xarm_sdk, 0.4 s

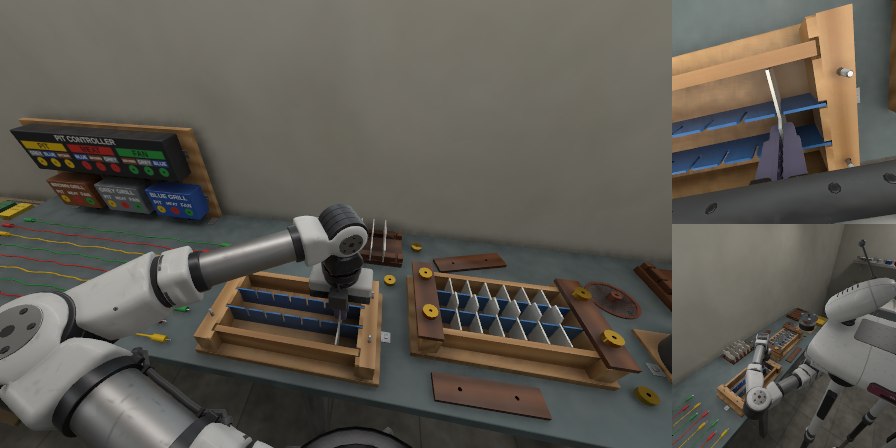R 549 63 934, 0 0 -100, 2 -100 0, 2. Base. Camera 254 16 1409, 77 15 -63, 19 -98 0
arm.set_servo_cartesian([549.0, 63.1, 933.9, 179.9, -0.1, 1.2])
arm.set_gripper_position(16)
base.move(0.0, 0.0, 0.0)

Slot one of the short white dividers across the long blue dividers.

arm.set_servo_cartesian([549.1, 63.2, 933.0, 179.8, -0.2, 1.3])
arm.set_gripper_position(140)
base.move(0.0, -0.2, 0.0)
